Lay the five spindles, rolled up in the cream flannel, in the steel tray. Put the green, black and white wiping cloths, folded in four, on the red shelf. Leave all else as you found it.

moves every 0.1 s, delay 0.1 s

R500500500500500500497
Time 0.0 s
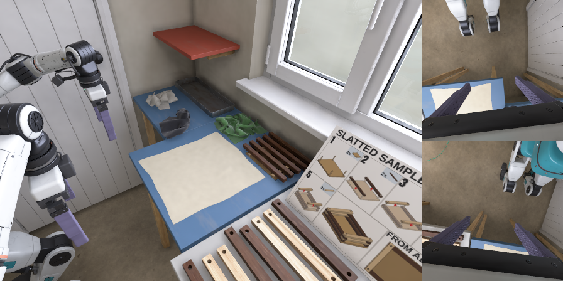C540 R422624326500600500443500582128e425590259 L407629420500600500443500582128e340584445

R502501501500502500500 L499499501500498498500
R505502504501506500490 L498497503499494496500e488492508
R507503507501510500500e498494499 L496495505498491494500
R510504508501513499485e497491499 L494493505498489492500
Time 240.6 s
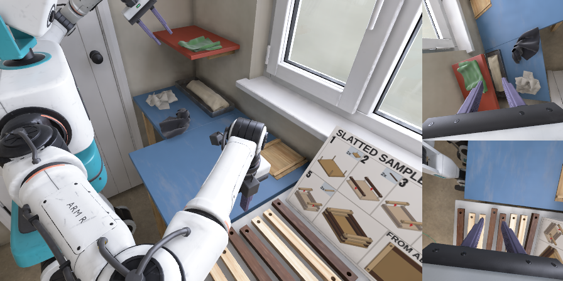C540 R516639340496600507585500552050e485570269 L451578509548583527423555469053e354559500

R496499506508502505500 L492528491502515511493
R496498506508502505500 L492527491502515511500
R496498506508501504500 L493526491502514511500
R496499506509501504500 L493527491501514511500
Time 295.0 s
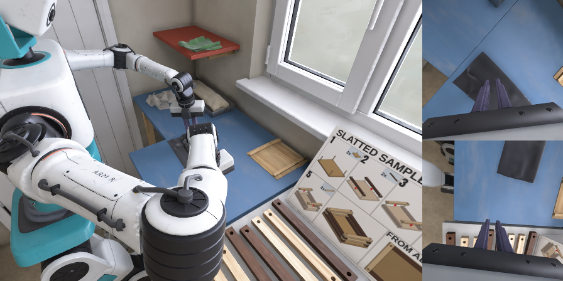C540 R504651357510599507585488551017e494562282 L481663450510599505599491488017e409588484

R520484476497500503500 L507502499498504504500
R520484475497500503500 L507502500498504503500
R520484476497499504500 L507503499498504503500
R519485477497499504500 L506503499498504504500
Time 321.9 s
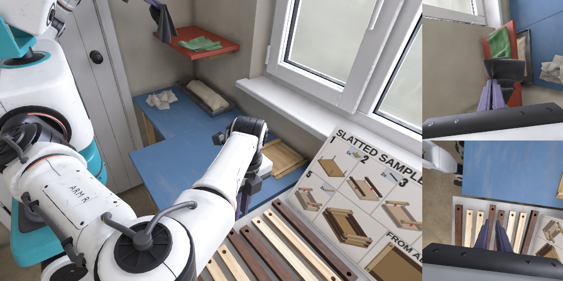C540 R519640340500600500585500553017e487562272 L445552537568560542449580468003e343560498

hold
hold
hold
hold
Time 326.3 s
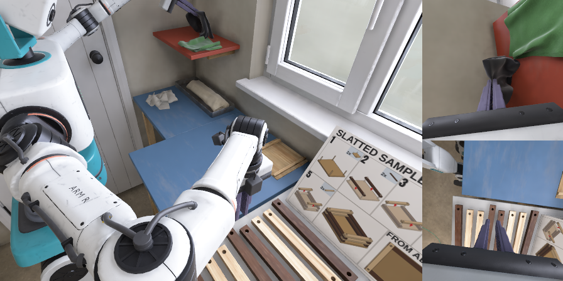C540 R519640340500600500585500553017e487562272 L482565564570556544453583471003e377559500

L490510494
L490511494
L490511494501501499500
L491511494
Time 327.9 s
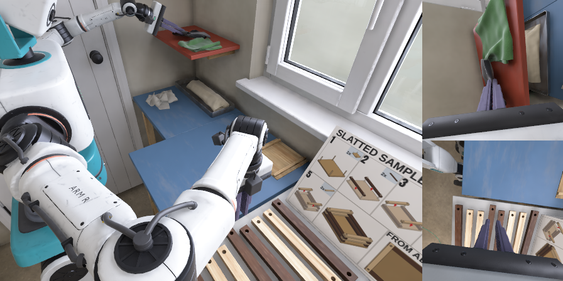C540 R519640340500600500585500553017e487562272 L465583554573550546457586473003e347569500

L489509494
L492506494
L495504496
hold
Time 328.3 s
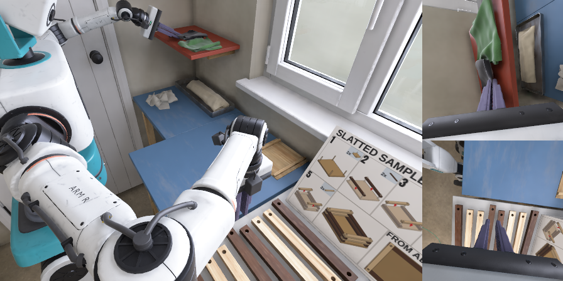C540 R519640340500600500585500553017e487562272 L461587551574550546458587474003e342570498

L499501500
hold
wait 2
L500498500501500500516
L500497500
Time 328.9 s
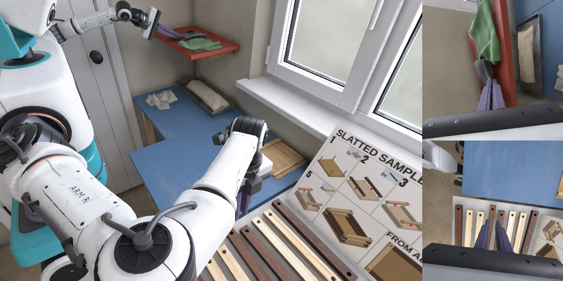C540 R519640340500600500585500553017e487562272 L460587551573550546457586473003e341570498

L500496500
L500497500
L499498499
hold
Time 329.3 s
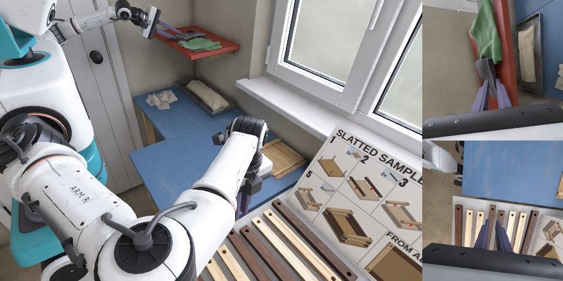C540 R519640340500600500585500553017e487562272 L460586551573550546457587474019e341570498

L498500499
L496500498
L492500495
L487499492
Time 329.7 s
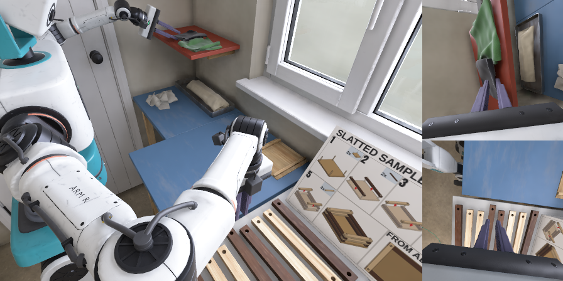C540 R519640340500600500585500553017e487562272 L459586550573550546457587474019e340570498

L482499489
L479499487
L478498487499500501500
L479497488498500502500
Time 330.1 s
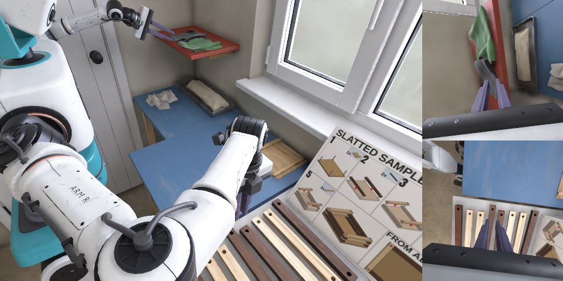C540 R519640340500600500585500553017e487562272 L453585546573550546458587474019e332570495

L482493491496500506500
L484489493494500510500
L485487494493500512500
L485487494492500512500
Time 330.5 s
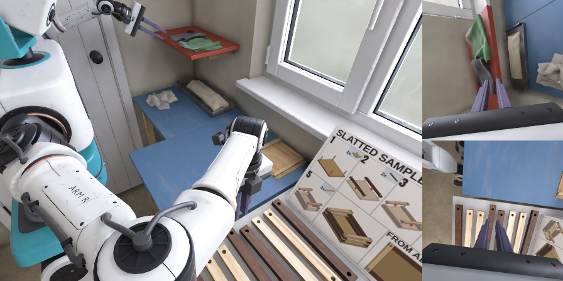C540 R519640340500600500585500553017e487562272 L444582541569558544451581469019e329569493

L484486495492500513500
L485486494493500512500
L488489495495500509500
L492493497496500507500
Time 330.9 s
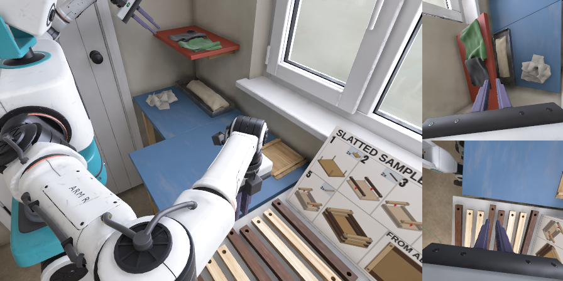C540 R519640340500600500585500553017e487562272 L437576538557574536437567461019e337566497

L496497499
hold
hold
L494509501499501503504
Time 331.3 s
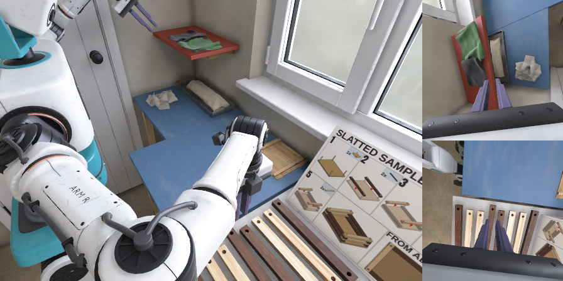C540 R519640340500600500585500553017e487562272 L435574537552579533433562459019e341565498

L488519501498502507503
L482528501497504509500
L478534501496505511505
L477536501496505512500
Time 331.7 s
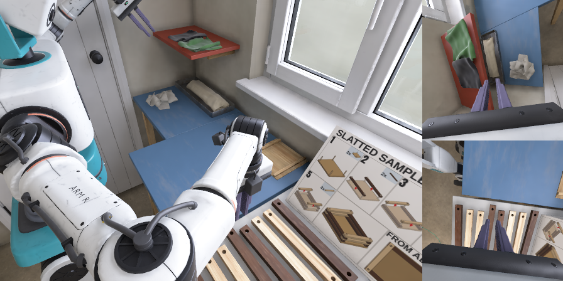C540 R519640340500600500585500553017e487562272 L430582537547584529427555459019e339566497

L477536501496505513504
L477536501495505513500
L478535502496505512506
L483536505497506511500e499501499
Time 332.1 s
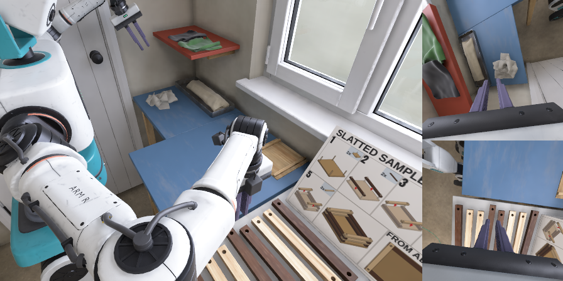C540 R519640340500600500585500553017e487562272 L421595538534592521416540462022e337568497

L488537507497508510506e503501500
L493538509497509508500e508503502
L495538511498509508500e509504502
L495537511498509508500
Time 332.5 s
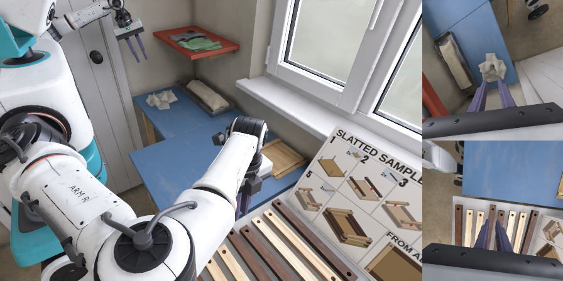C540 R519640340500600500585500553017e487562272 L414614541520597512407522471029e338569497

L495537511498509507503
L498537511498509506500
L500537511498508506500
L503537511498506505500
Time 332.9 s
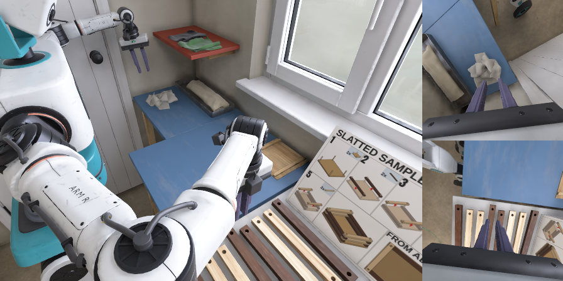C540 R519639340500600500585500553017e487562272 L412630545510599506402511484032e344571499

L506537511498505505500
L507537510499504504500
L507535510499504504500
L505527508499503503500
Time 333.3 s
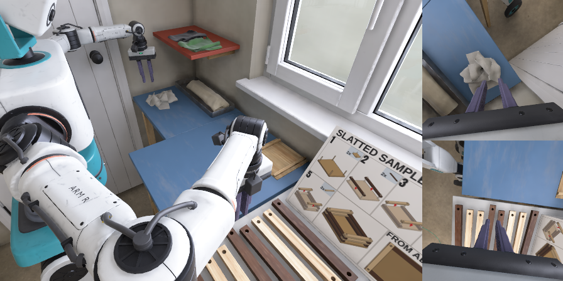C540 R519640340500600500585500553017e487562272 L414647550503600502400503492032e355575501

L503518505500502502500
L501509503
L501502501500501500500
hold
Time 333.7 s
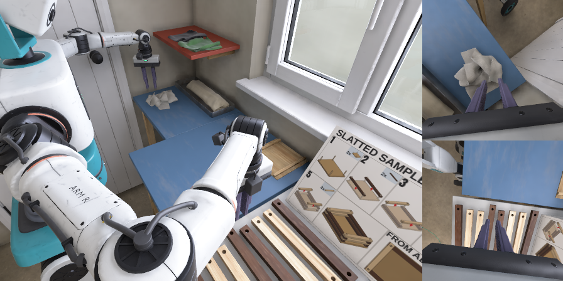C540 R519640340500600500585500553017e487562272 L416656553500600500400500495032e362579501

hold
L500504500
L500508500
L501512499
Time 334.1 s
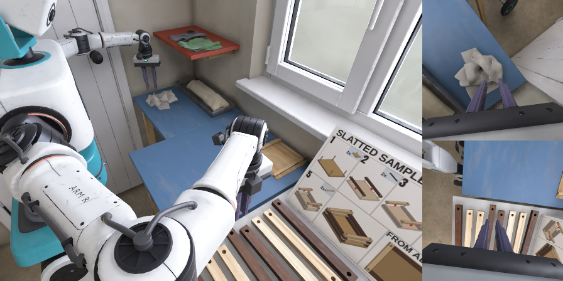C540 R519640340500600500585500553017e487562272 L416655553500600500400500496032e362579501

L502514499
L502515499
L502514499
L502511499
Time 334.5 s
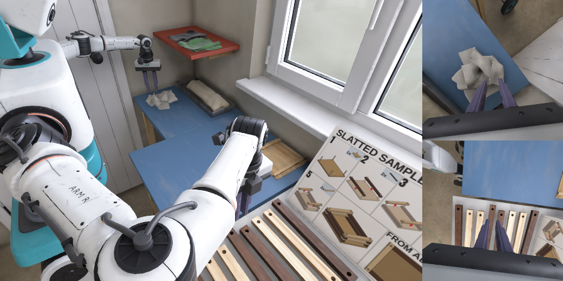C540 R519640340500600500585500553017e487562272 L416662552500600500400500496032e363581501

L501508500
hold
hold
L500500500500500500494
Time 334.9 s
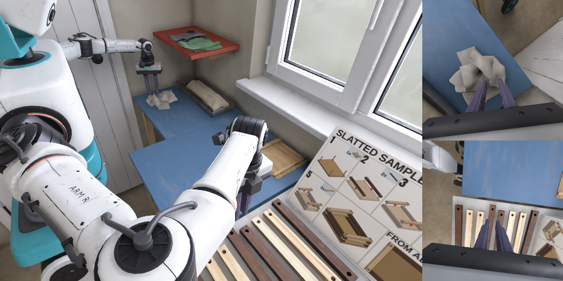C540 R519640340500600500585500553017e487562272 L417665552500600500400500496032e365582501

hold
hold
hold
L499500500500500500494
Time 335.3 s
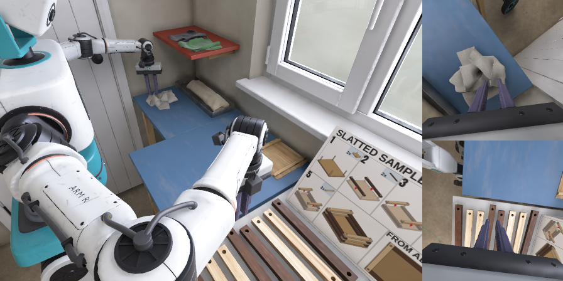C540 R519640340500600500585500553017e487562272 L417665552500600500400500496026e365582501

L498500500
L497500500500500500494
L497500500
L497500500500500500497
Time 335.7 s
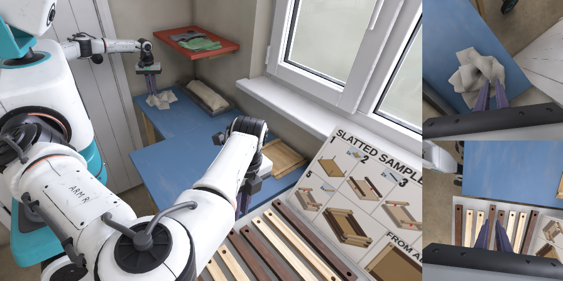C540 R519640340500600500585500553017e487562272 L416665552500600500400500496014e364582501

L497500499
L497500499
L496500500
L496501500
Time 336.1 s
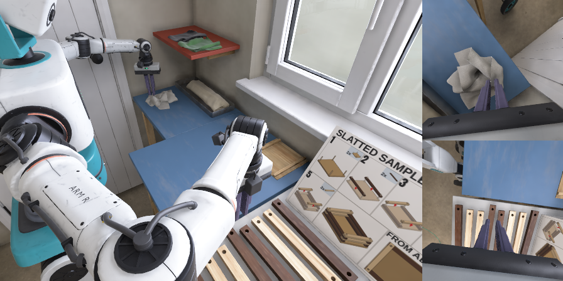C540 R519640340500600500585500553017e487562272 L415665552500600500400500496011e362582501

L497502500
L497502500500500500489
L497502500
L498502500
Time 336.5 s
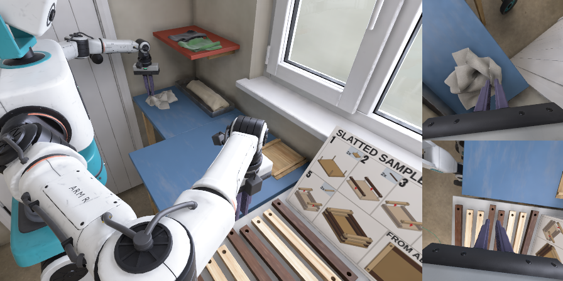C540 R519640340500600500585500553017e487562272 L413666552500600500400500496011e361582501

hold
L500501500
hold
hold
hold
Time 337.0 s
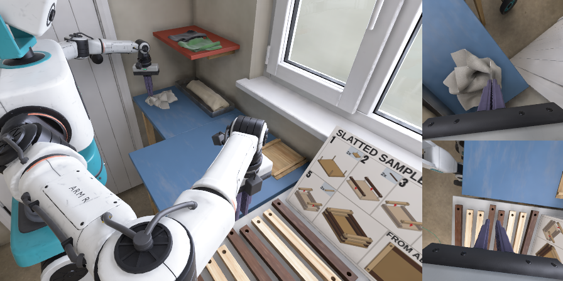C540 R519640340500600500585500553017e487562272 L413667552500600500400500496002e361582500

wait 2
L500496500
L500491499
L500487499
L500486499
L500485499
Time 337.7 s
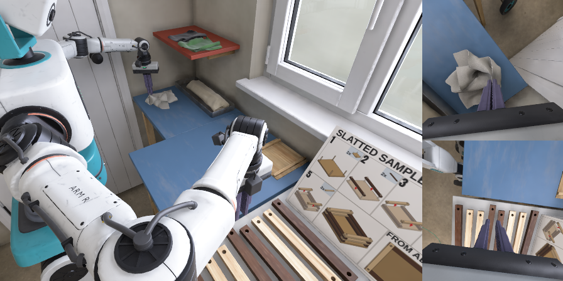C540 R519640340500600500585500553017e487562272 L413663552500600500400500496002e360581501

L500484499
L500484499
L500485499
L500489499
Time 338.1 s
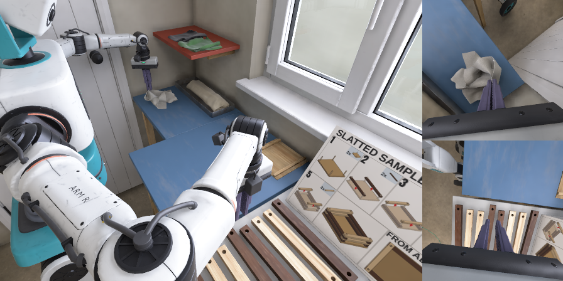C540 R519640340500600500585500553017e487562272 L413657551500600500400500496002e358579501

L500493499
L500496500
hold
hold
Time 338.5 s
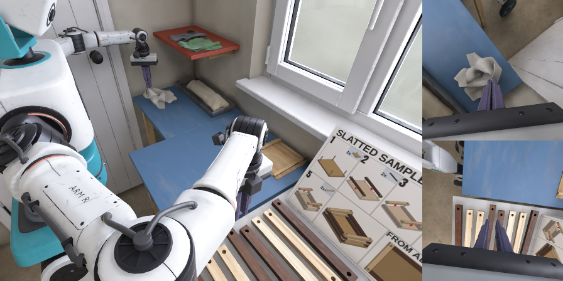C540 R519640340500600500585500553017e487562272 L413653551500600500400500496002e358578501

hold
hold
L502492496500499499500
L503483492501497499500
L504474489501496499500
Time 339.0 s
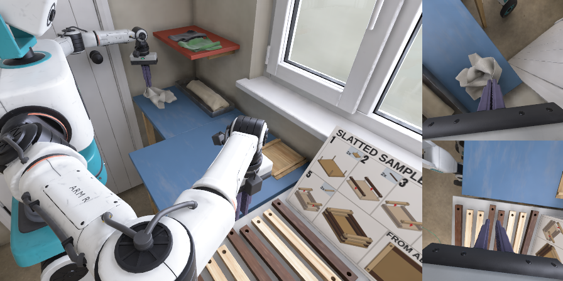C540 R519640340500600500585500553017e487562272 L414651550501600501400501495002e357577501

L506470487500496498500
L507468486500495498500
L507468486500495498500e493488500
L507468485500495498500
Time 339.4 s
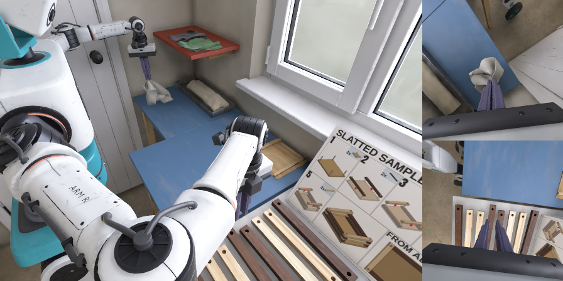C540 R519640340500600500585500553017e487562272 L416637544503600502401504488002e352574501

L508469484500495498500
L509471482500495498500
L511473480501495498500
L512475478501495498500
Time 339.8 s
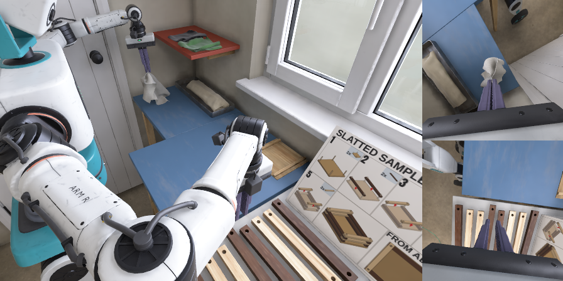C540 R519640340500600500585500553017e487562272 L420624537506600504402507481002e350570500

L513476477500495497500
L513476476500494497500
L513476476501494497500
L513476477501495497500
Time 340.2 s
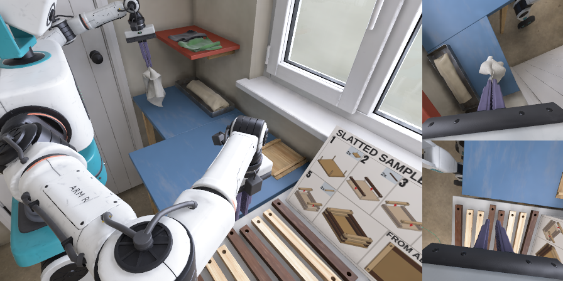C540 R519640340500600500585500553017e487562272 L426613527510599506405511472002e350568500

L513476477500495497500
L513476477500495497500
L513477476501495497500
L515480475500495498500
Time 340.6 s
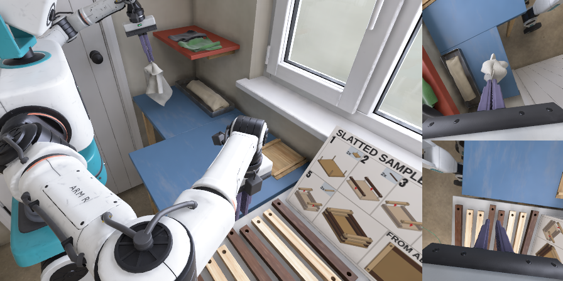C540 R519640340500600500585500553017e487562272 L431604518513599508407515466002e353565501

L517483474500496498500
L519486473500496498500
L519488472500496499500e519491500
L519488472499496499500e520490499
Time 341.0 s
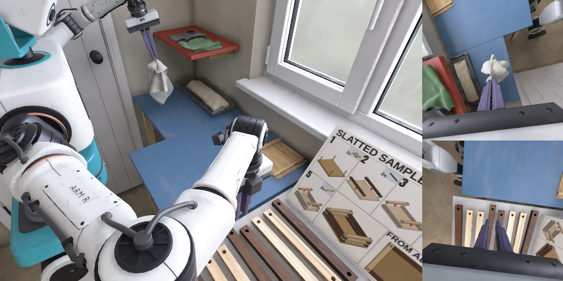C540 R519640340500600500585500553017e487562272 L439596505516598510411519459002e360563501

L519488472499496499500e521490498
L520488472499496499500e519487497
L520488472499496498500e521482495
L519488473500496498500e520483494
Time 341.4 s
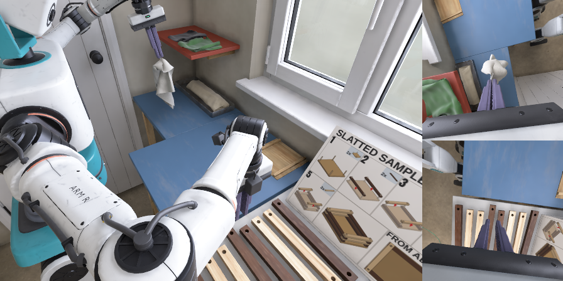C540 R519639340500600500585500553017e487562272 L448590493516598510413519454002e369557500

L519488472500497499500e519481493
L520489472499497499500e521482492
L520490472499496499500
L521493473499496499500
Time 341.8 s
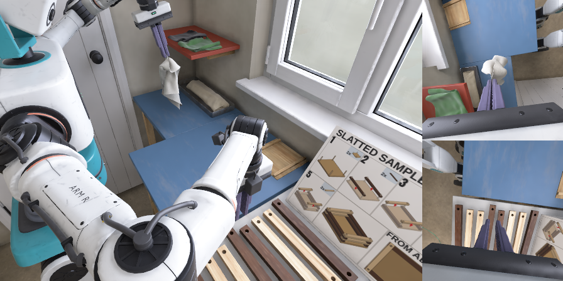C540 R519639340500600500585500553017e487562272 L455586482517598511416520450002e378549497

L522495472e521484488
L523497472500498499500e521482486
L523496473500497499500
L523497473499497499500
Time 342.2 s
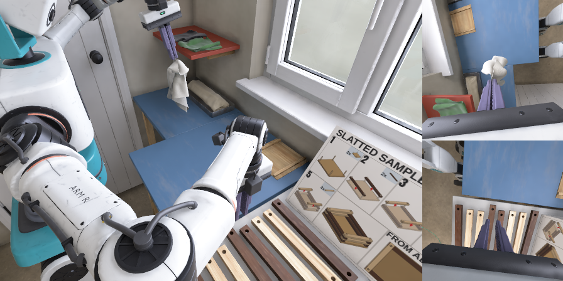C540 R519640340500600500585500553017e487562272 L466583469517598511419521445002e389543492

L523498473499498499500
L523498472500498499500
L522497473500498499500
L517498479499498499500
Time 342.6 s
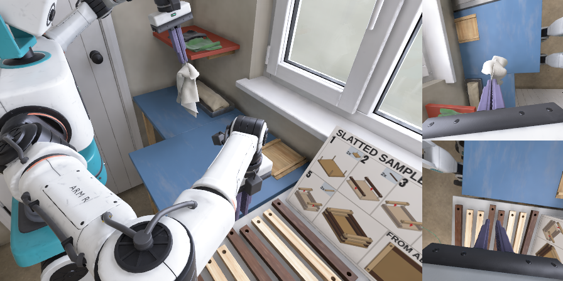C540 R519640340500600500585500553017e487562272 L475582458517598511421521443002e401540485

L511499487
L505499494
hold
hold
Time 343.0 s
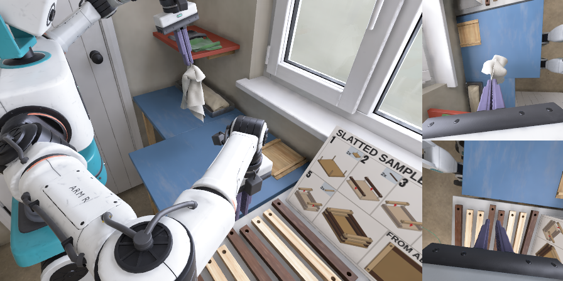C540 R519640340500600500585500553017e487562272 L481582452518598511422521441002e407539480

hold
L500500501501499500500
hold
L500500500500500500500
